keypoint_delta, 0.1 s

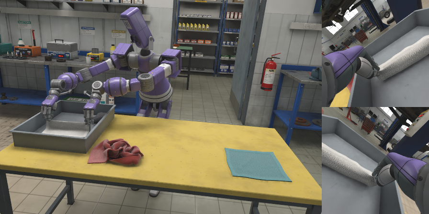R -613 576 1338, -3 97 -24, -11 -25 -96, 0, tips 16 43 122, 20 59 126, 4 55 124, -13 51 122. L -389 578 1316, -3 97 -25, 10 25 96, 0, tips 14 -39 125, 21 -53 126, 4 -51 125, -13 -47 122. Base. Camera 1453, 2 33 94, 100 -5 0

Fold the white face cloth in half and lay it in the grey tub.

R504527537499498486499496487t502523489i500481492m500494497r500500500 L503526535500499488500497489t505469486i498521491m501508496r500500500 B500500500
